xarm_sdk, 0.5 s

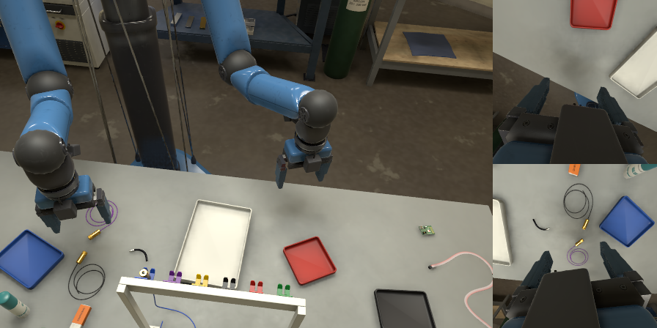R 563 -140 132, 0 0 -100, 0 -100 0, 94. L 552 364 132, 0 0 -100, 0 -100 0, 94. Base. Camera 1026 79 815, -61 19 -77, 24 97 5
right.set_servo_cartesian([563.4, -140.2, 132.2, 180.0, 0.0, 0.0])
right.set_gripper_position(850)
left.set_servo_cartesian([551.7, 364.3, 132.1, 180.0, 0.0, 0.0])
left.set_gripper_position(850)
base.move(0.0, 0.0, 0.0)

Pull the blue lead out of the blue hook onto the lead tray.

right.set_servo_cartesian([564.3, -140.3, 131.5, 180.0, 0.0, 0.0])
left.set_servo_cartesian([557.2, 351.6, 137.9, 179.3, -2.4, -0.5])
left.set_gripper_position(741)
base.move(0.2, 0.0, 0.0)
